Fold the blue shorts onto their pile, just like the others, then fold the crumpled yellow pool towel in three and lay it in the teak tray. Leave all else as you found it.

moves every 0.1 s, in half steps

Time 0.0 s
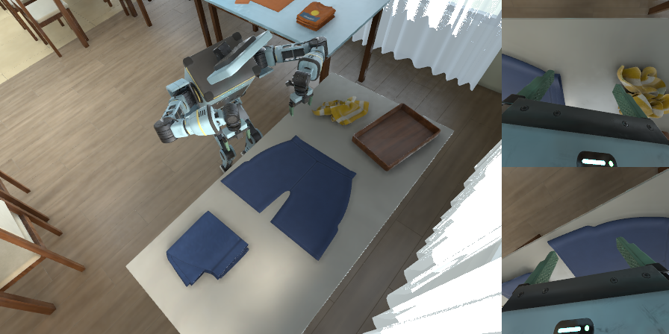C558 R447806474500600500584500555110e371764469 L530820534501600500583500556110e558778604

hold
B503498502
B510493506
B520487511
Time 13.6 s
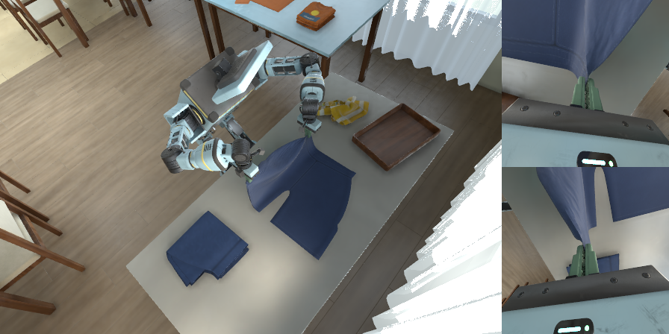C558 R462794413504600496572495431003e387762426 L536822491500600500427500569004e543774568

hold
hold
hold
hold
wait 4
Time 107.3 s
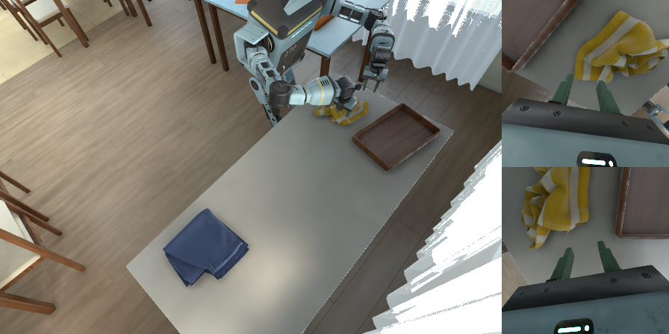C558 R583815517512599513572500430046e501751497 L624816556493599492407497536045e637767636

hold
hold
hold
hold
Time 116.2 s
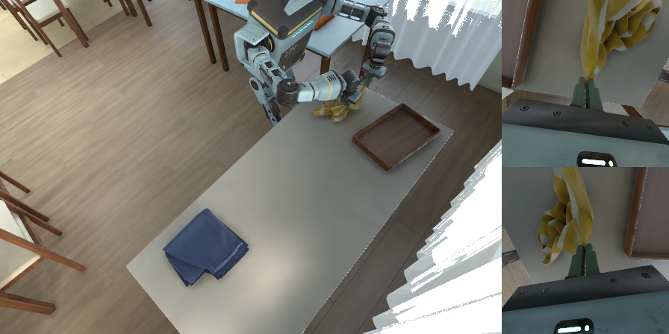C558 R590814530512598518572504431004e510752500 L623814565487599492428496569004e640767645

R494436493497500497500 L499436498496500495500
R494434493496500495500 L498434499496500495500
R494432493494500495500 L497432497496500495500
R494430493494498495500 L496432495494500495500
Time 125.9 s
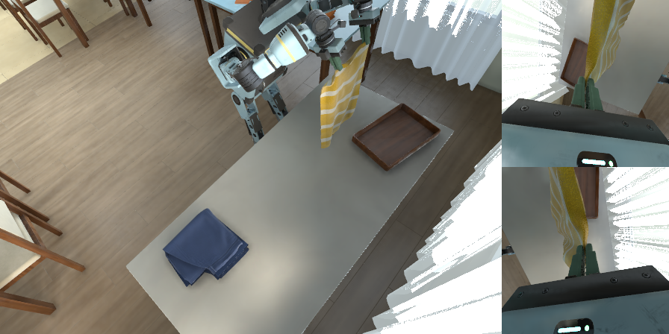C558 R559716488543589487566459437004e471705478 L593716523520590462434541563004e598708606

B501461500
B501461500
B500461500
B500463501
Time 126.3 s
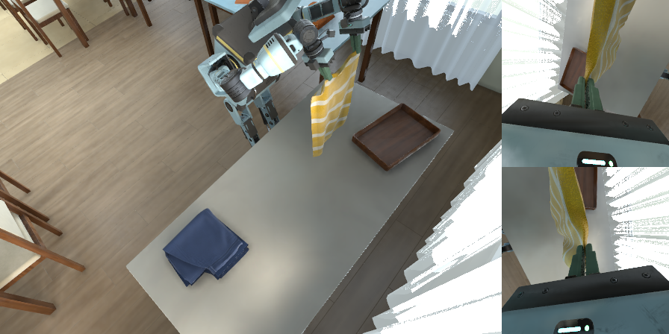C558 R548716475543589487566459437004e459705466 L581716511520590462434541563004e587708594

B500464501
B500466500
B500468500
B500470500
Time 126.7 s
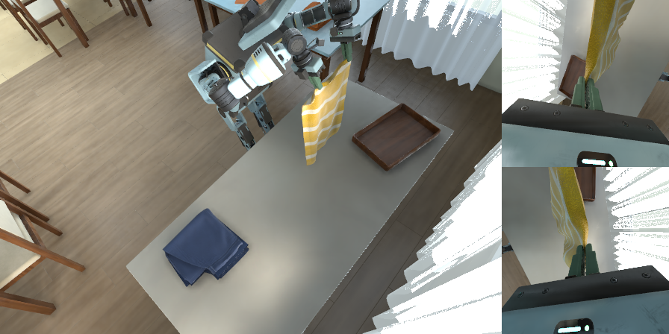C558 R537716464544589488566459437004e449705455 L571716500520590462434541563004e576708584

B500472500
B500475500
B500478500
B500481500
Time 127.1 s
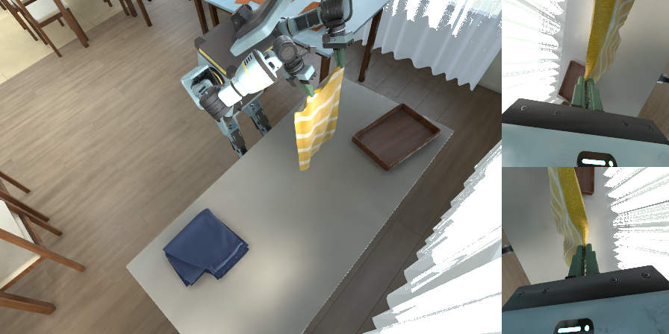C558 R530716456544589488566459437004e441705447 L563716492520590462433541563004e569708576

B500484500
B500487500
B500491500
B500495500
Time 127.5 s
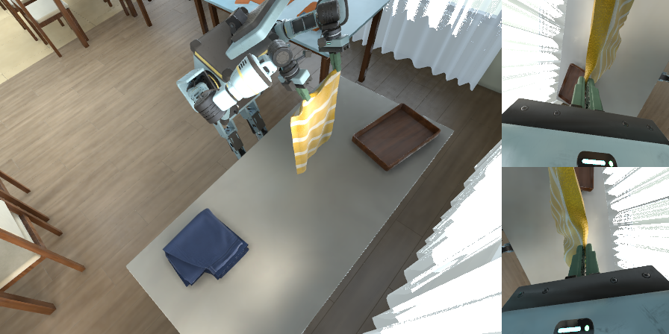C558 R525716452544589488566459437004e437705443 L559716488520590462434541563004e565708571

hold
hold
hold
hold
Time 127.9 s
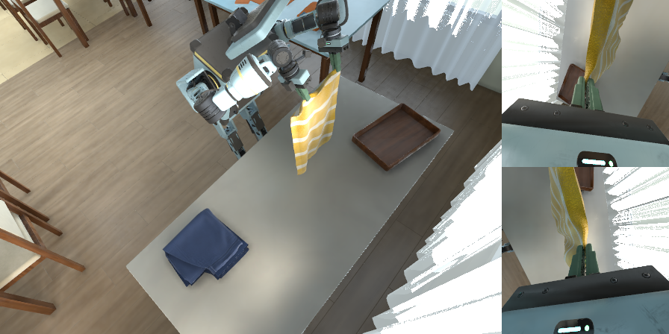C558 R526716452543589488566459437004e437705443 L559716488520590462433541562004e564708571

hold
hold
R507500494497500497500 L508500493497500497500
R514502485494500495500 L514502485494500495500
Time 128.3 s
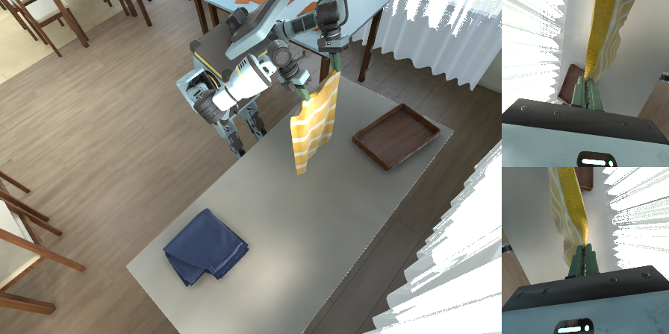C558 R526716452544589487566458437004e437705443 L560716487521590462434542562004e564708571

R523504479494500493500 L521504479494500493500
R528502473493500492500 L528502473493500492500
R531502470491500490500 L530502468491500490500
R532502468490500488500 L532502468488500489500
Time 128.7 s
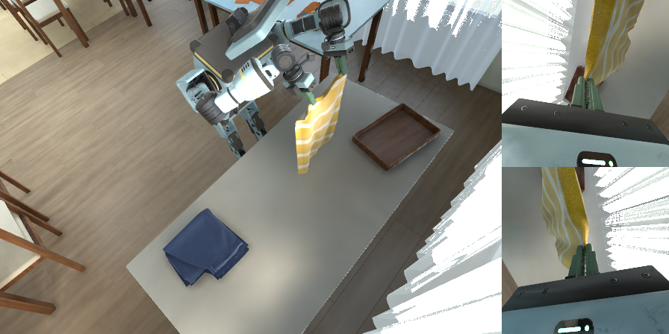C558 R531717446549586482563452440004e439707443 L565717482525587457436548560004e564709570

R534502467490500488500 L536502467488500489500
R536502465488500489500 L537502464488500489500
R537504464488500489500 L537504462488500489500
R536504465488500489500 L536506465488500489500
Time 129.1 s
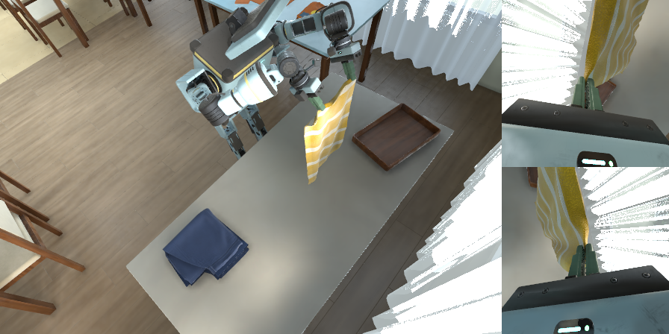C558 R539718439555580476559442444004e441709442 L573717474532581450441558556004e565711567

R534504467490500488500 L532504468490500488500
R531504470490500488500 L529504471491500490500
R526506474491500490500 L526506474491500492500
R521506479494500493500 L523508479493500492500
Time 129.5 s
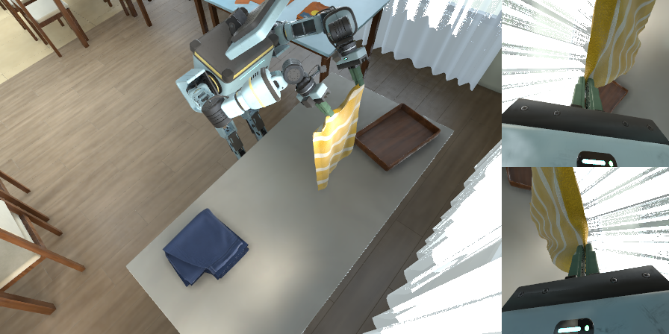C558 R545718433560574471555435448004e443711442 L579718468537576446444565552004e565714565

R514506485496500495500 L516506485494500493500
R510508491 L510506491
R501512498 L501510498
R497516503500500500500 L495516504502500501500
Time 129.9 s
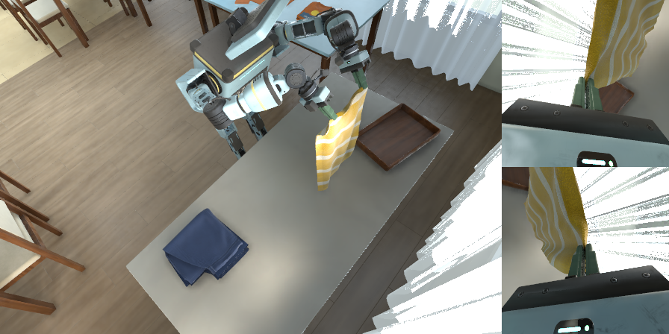C558 R548721430562572470553432449004e444713441 L582720465539573444447568550004e565715565

R490522509503500503500 L490524509503500503500
R487528512506500505500 L487530512504500505500
R484534515506500507500 L486534517506500507500
R482534518507500508500 L482534518509500508500
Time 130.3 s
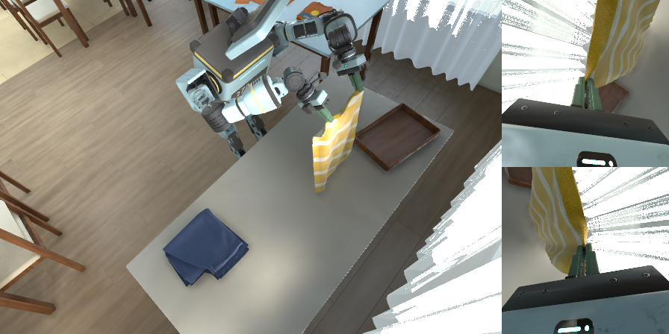C558 R546725432561574471555435448004e442715439 L579726467537575445445565552004e567717567

R480532518507500508500 L480532518509500508500
R479530521507500508500 L479530521509500508500
R475526522509500508500 L476526524507500508500
R472522525509500510500 L472522525507500508500
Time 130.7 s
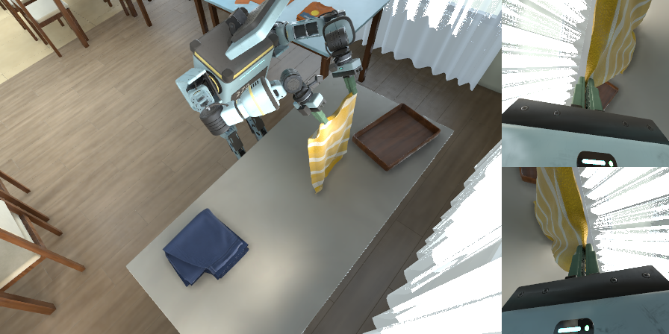C558 R541733437556580476559442444004e439717438 L574733472532581450441558556004e569719569

R467520530509500510500e484498494 L469520530509500510500
R464520533509500510500e482494495 L464518533512500511500
R460518535510500512500 L461518538512500511500
R459520537512500511500 L461520538512500511500
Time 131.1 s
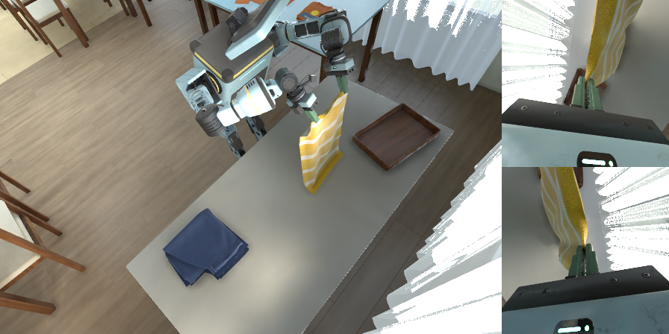C558 R533738443549585481563450440004e436717436 L567737479526586456437550560004e571720572

R461518538512500511500 L461518536512500511500
R461522536510500512500 L461522536512500511500
R463524536510500512500 L463526536510500512500
R462526534512500511500 L464528535510500512500e506504515
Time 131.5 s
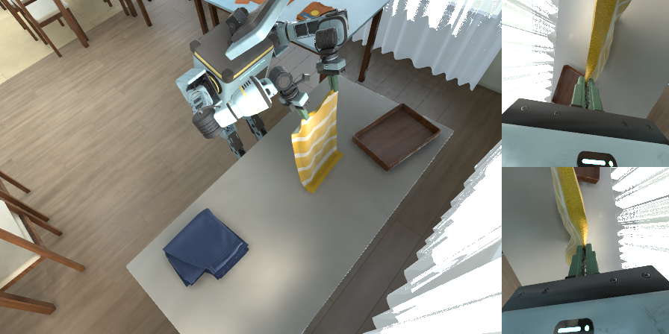C558 R525742452543590488566460437004e433717435 L559742487519591463433540563004e572722574

R464530533512500513500 L464528533512502511500
R462532534512500513500 L462530534512502511500
R464536533510500512500 L463536536512500513500
R464536533510500512500 L464536535512500513500
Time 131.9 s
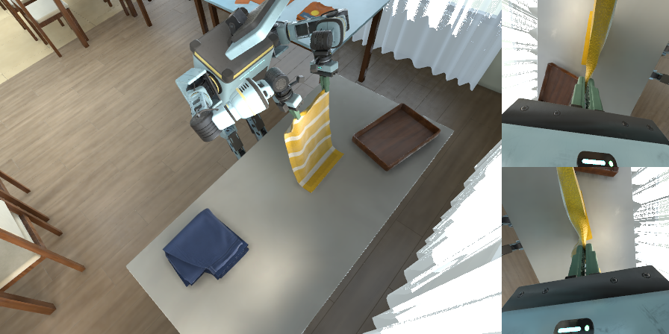C558 R517749459535594495569471434004e430720433 L551749495511595470431529566004e574724577

R464536535512500511500 L464536533512500511500
R464536533512500511500 L464536533510500512500
R463538532512500511500 L464536533510500512500
R465536531510500512500e492512494 L466536533512500511500
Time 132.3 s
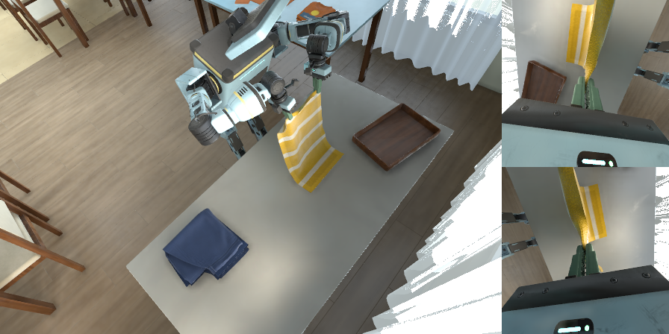C558 R509757466527596503571482432004e428723431 L543757502503597477429518568004e575727579

R467536530510498512500e493508496 L467536530512500511500
R467536530510500512500 L469536530510500512500
R469536530511500509500 L471536529509500510500
R469536530511500509500 L469536530511500509500
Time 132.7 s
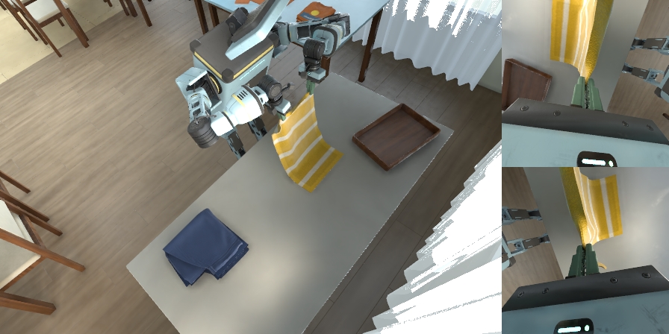C558 R503765473520597510572492431004e426726430 L536765508496599484428508569004e577731580

R469536528510500512500 L469538530512500511500
R469538528510500512500 L469538530510500512500
R469540530510500512500 L469540530510500512500
R469540528510500512500 L470538527509500510500e504516505
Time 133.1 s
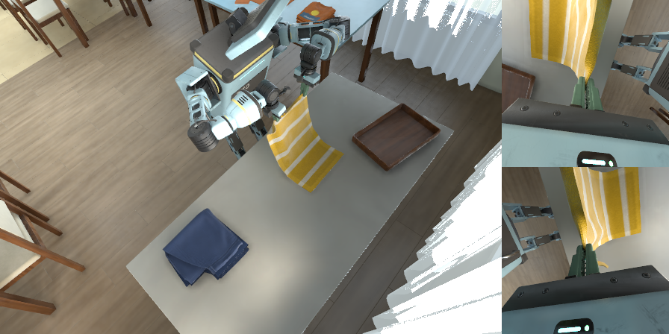C558 R496773479512598517572503431004e425730429 L530773515488599492427497569004e578736582

R470538527509500510500 L472538527511500509500e504514505
R472534525509500510500 L472534525509500510500
R477530521509500508500 L476532524509500510500
R481528520509500508500 L479528521507500508500
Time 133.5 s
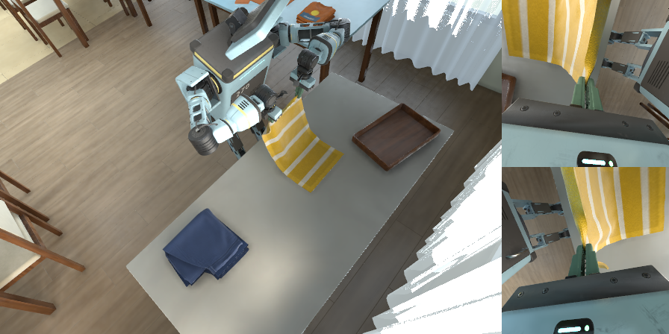C558 R491780484506597522572511431004e424735428 L524780520482598498428489568004e578740582

R482524518506500507500 L484522515506500507500
R485518513506500505500 L487518512506500505500
Re496500499
R498502501 L497502503
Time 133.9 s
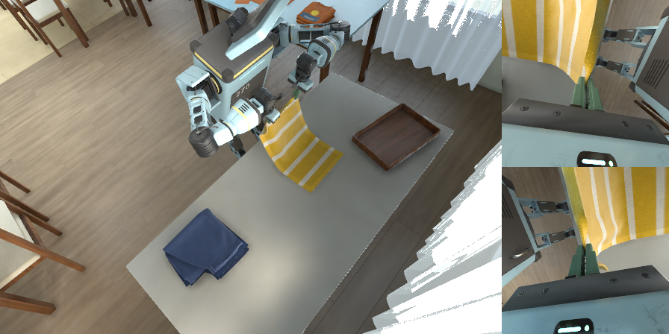C558 R487785487502596527571517432004e424737427 L521785523478598502428483568004e579743583

R500500500
hold
hold
hold
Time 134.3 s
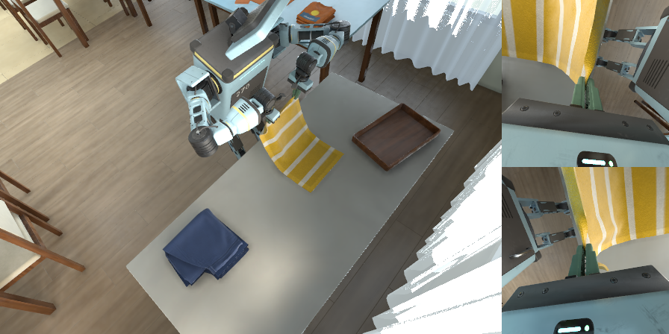C558 R487785487502596527571517432004e424736427 L521785523478598502428483568004e579742583

hold
hold
hold
R497508503501500502500 L497510503501500502500
R494518508 L494518508
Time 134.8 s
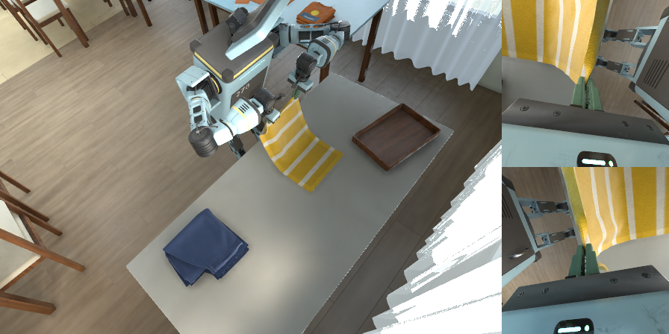C558 R487785487502596527571517432004e424737427 L521785523478598502428483568004e579743583

R491526511 L491526511
R489528512 L489530512
R487534512502498501500 L486534515502498501500
R487536514 L486536515
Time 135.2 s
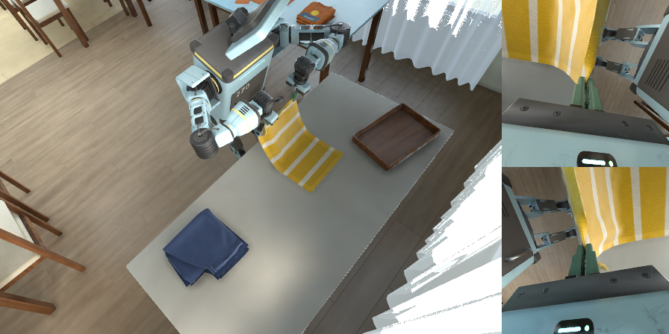C558 R485792490501596527572518433004e424740427 L518792526477597502428482567004e579746584

R487540514 L486540515
R487540514501498502500 L487540514501500502500
R489540512 L487540514
R491540511502500501500e502516499 L489540514502498501500e499518504
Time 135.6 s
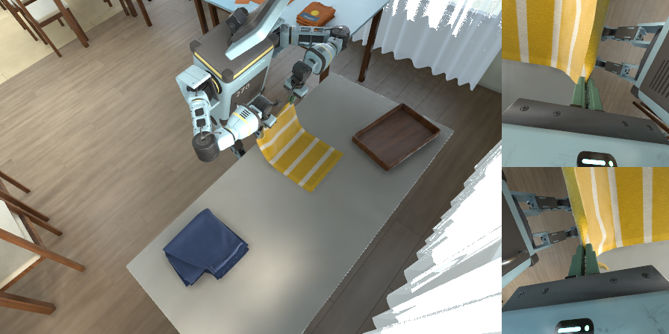C558 R482801493500596528572519434004e425745427 L515800529477597503428481567004e579752585

R494538508502500501500 L493538510502498501500e499516504
R495536506 L495536506e499518504
R502532499502500501500 L502534499503500503500e501518504
R508530493502500501500 L508532493
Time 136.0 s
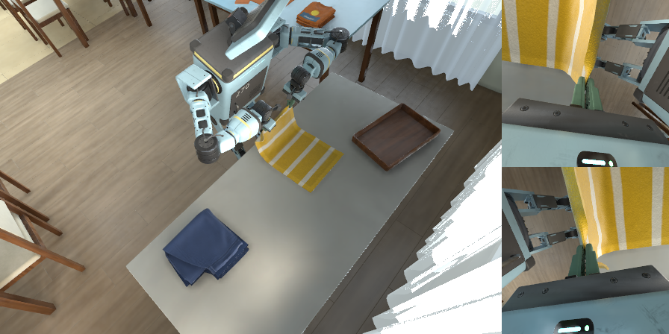C558 R481808494499596529572521434004e425748427 L514808530475597504428479566004e579755585

R515530487503500503500 L515530487
R520528482 L520528484501498502500
R525528478501498502500 L525528480503498503500
R528528475501498502500 L528528475
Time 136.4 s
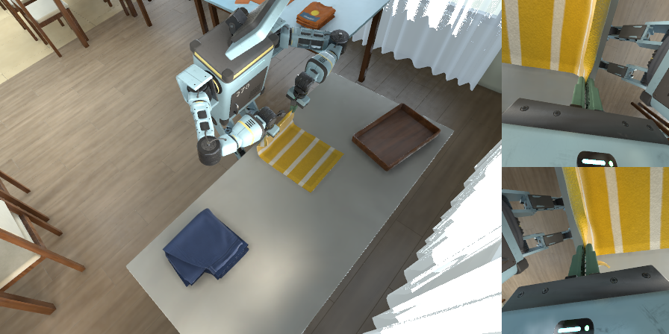C558 R485815490497595530572523435004e427752427 L519815527474596505428477565004e579759586

R530528473502500501500 L528528473501500502500
R530528473502500501500 L528528475501500502500
R528528475502500501500 L528528475502500501500
R527530478501500504500 L525530478503500503500
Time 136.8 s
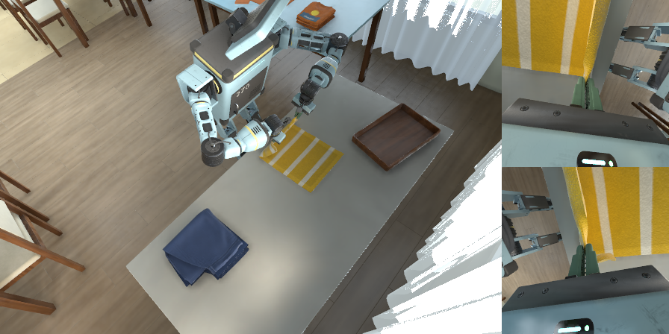C558 R492821485496595532572525435004e429756428 L525821521472596507428475565004e578762584

R523532479 L523534479
R522536481502500501500 L522536481501498502500
R522538481502500501500 L521536479501498502500
R522540481502500501500 L521540479502500501500
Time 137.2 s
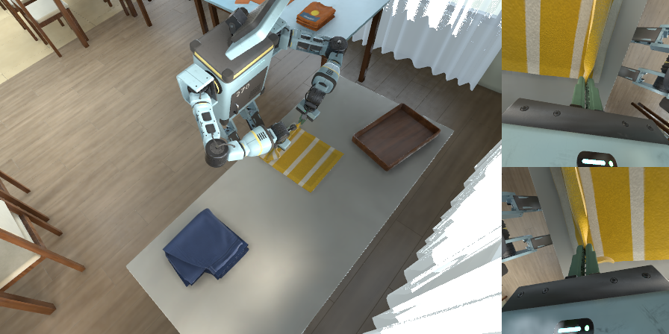C558 R496827481494594533572527436004e432761429 L529827518471595507428473564004e577766582

R523540479502500501500e517514508 L521542479502500501500
R521542479 L522542481502500501500
R522540481501500502500 L522540481501500502500
R518540484 L518538482501500502500
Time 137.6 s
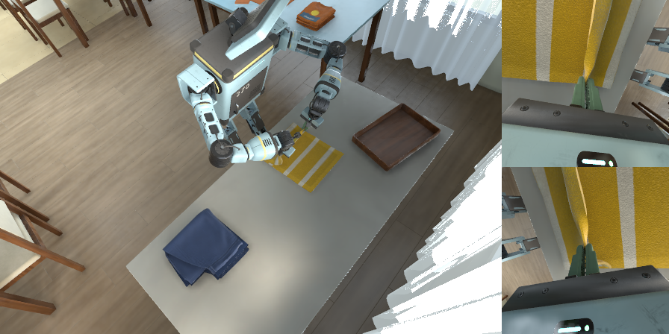C558 R500836476493594534571529436004e436764431 L534836513470595509429471564004e575770579

R517536487502500501500 L516536485501500502500
R515532487 L514532485502500501500
R514526490501500502500 L511526488
R510518491 L510518491
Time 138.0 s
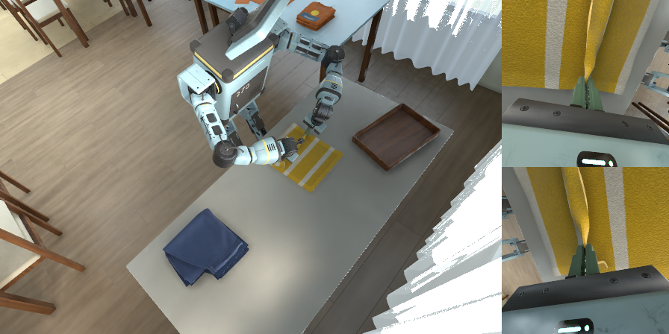C558 R504844473492593535571530437004e439769433 L537844510468594511429469564004e573774576

R505510494 L505510496
L502504499
hold
L500500500501500502500
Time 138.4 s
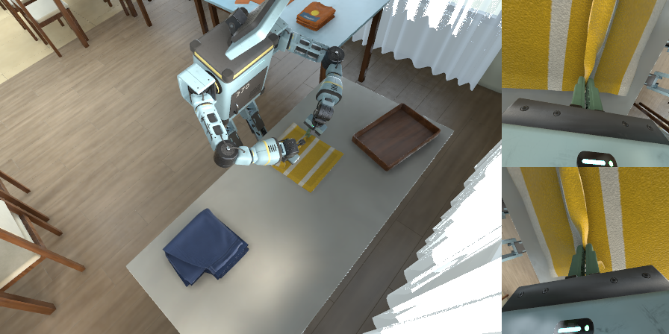C558 R505846472492593535571530436004e440769434 L538846509469594510429470564004e573774576

hold
hold
R507502494497500497500 L505500494496500495500
R511502488493500492522 L511502488491500492522
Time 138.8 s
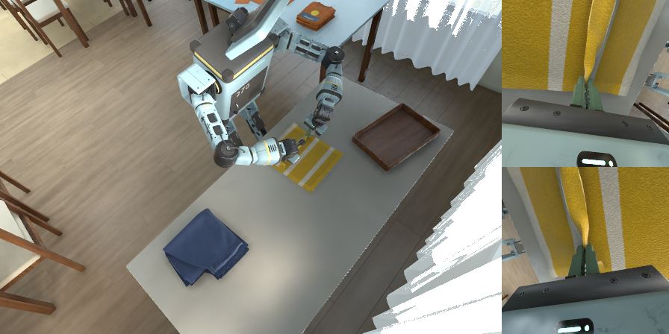C558 R506846472492594534571529436004e440769434 L539846509469595509429471564004e573774576

R514500485491500490500 L516502485491500490500
R518498484491500490529 L518498484491500490536e504488499
R520494484493500490500 L518494482491500490500e503484497
R518488484493502492500 L518488482493500492500
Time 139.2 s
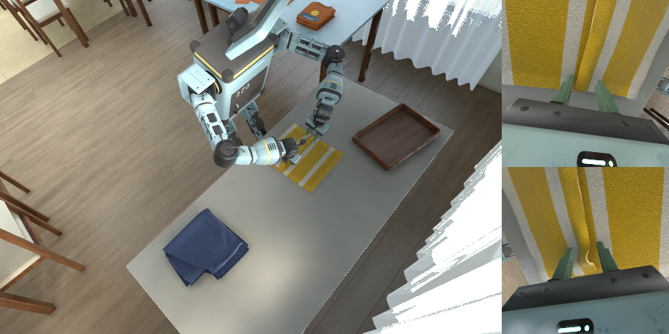C558 R509845469499596529573520435042e439768433 L542845505476597503427480566042e574772576

R516474483494502493500 L514476485494500493500
R512464484494500493500 L516464489494500493500
R513462482492498494500 L519460488496500493500
R516466475493500496500 L524466483496500493500
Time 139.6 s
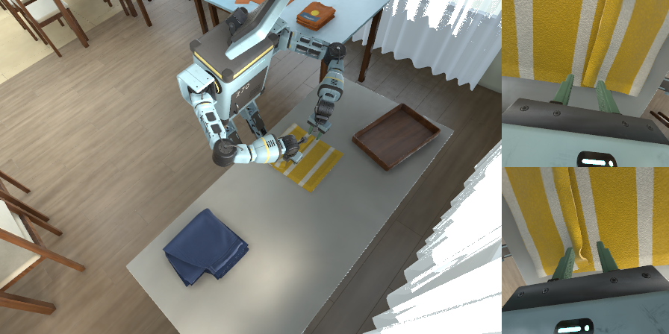C558 R512839465504597523574513434042e439764432 L546839502481598499426487566042e575768576

R520470467491500498500 L528468475498500492500
R524470460490500501500 L533470472500500492497
R528474459490498501500 L537472468500500492497
R527478457490498501497 L539480468500500492500
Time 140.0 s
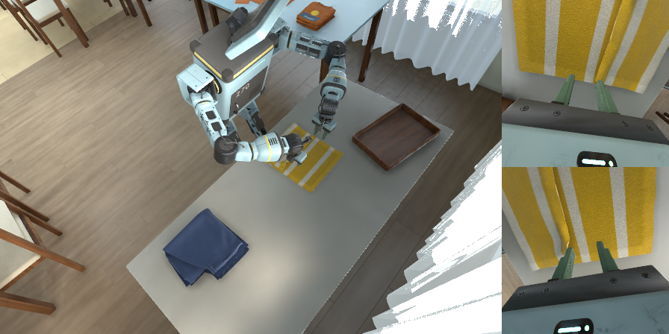C558 R517832457504598517574508433042e441760432 L553832496487599498426492567039e574764572

R525484457490500503500 L537486468502500493500
R523490458490500503500 L535490469502500493500
R524500462492500502500 L533498470500502494500
R524506462494500500500 L531506472500500494500
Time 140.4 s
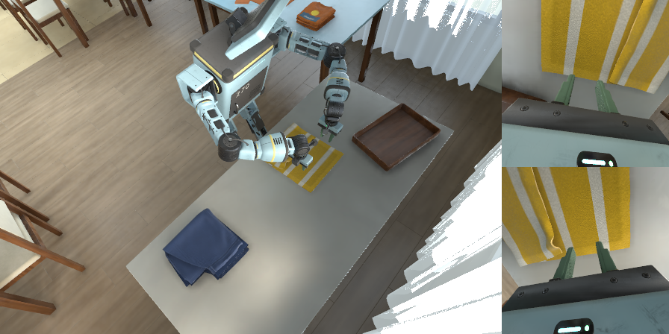C558 R521830449503599511574505433039e446758434 L560830490491600499426494567039e572763566

R524514462494500500500 L531514472500500494500
R526518459492500502500 L533518470
R526524461492500502500 L533522470501500496500
R526526461494500502497 L533526470501500496497
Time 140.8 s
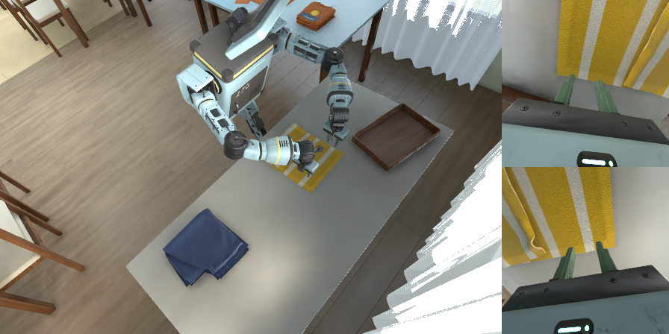C558 R528834439501600506574503433039e452760438 L567833483495600499426497567039e569764559

R522528462494500502500 L531528472501500496500
R523526466494500500500 L530528473501500496500
R522524469494500500500 L526524476498500494500
R519524472 L523522479499500496500
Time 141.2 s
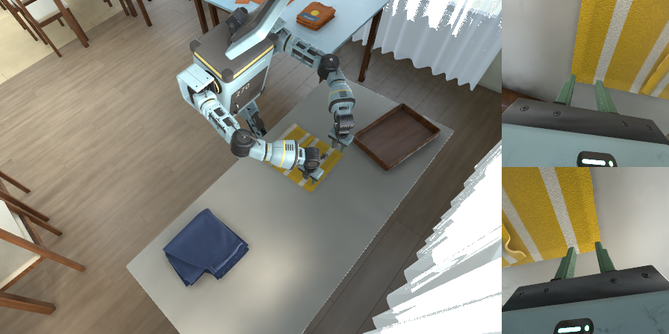C558 R532839432501600502574501433036e459764443 L573839478498600500426498567036e563767552

R514518477496500501500 L520518482501500498500
R512514484 L514514485501500498500
R505508490 L508508491
hold
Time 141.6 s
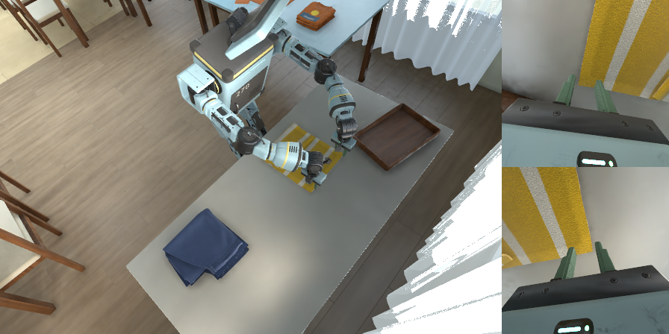C558 R535843428500600501574501433036e463766447 L577842475500600501426499567036e559769547

hold
hold
R500504500 L500504500
R500510500501500502500 L502510499
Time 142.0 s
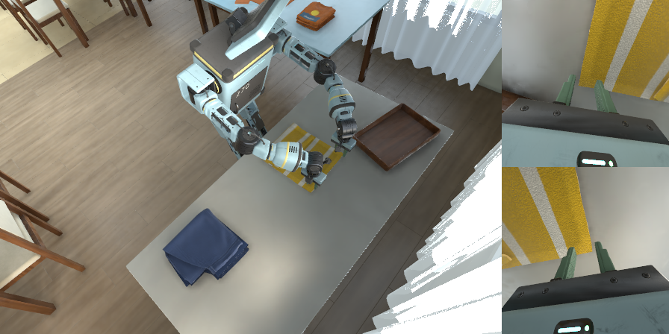C558 R535843428500600500574500433036e463766447 L577843475500600500426500567036e558769547

R500516500 L502516499501500502500
R500520500502500501500 L501520502503500503500
R500522500503500503500 L500520500
R500522500 L502520499502500501500
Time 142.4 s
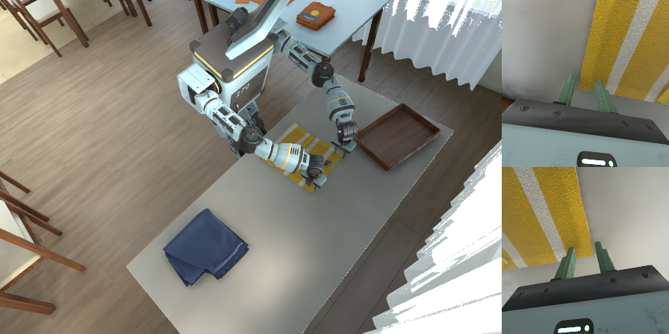C558 R535847428498600502574503433036e466769451 L578847475498600502426497567036e556771544

R500520500501500502500 L502520499503500503500
R498518499502500501500 L500520500
R498516499 L500516500501500502500
R500512500501500502495 L502512499501500502495
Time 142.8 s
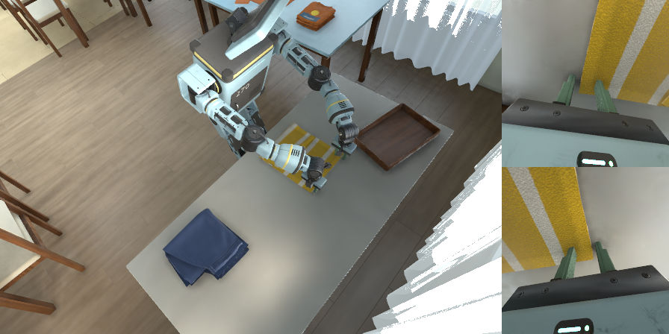C558 R534850428497600503574504433036e468772454 L578850475496600503426495567036e551773541

R496510501501500504500 L499510502502500501500
R495510504503500503495 L497510505502500501500
R495510504503500503500 L497510505503500503495
R495510504503500503495 L493510506503500503500
